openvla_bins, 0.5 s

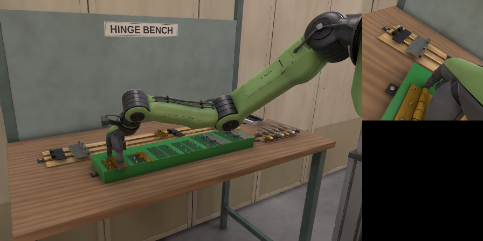R -204 121 883, -9 96 26, -51 -27 82, 59, tips 14 -4 124, 15 97 126, 6 44 72, -10 41 64. Base. Camera 431, 2 -96 -29

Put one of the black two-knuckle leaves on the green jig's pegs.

129 120 126 130 128 126 146 129 131 128 128 126 128 128 128 128 128 128 128 128 128 128
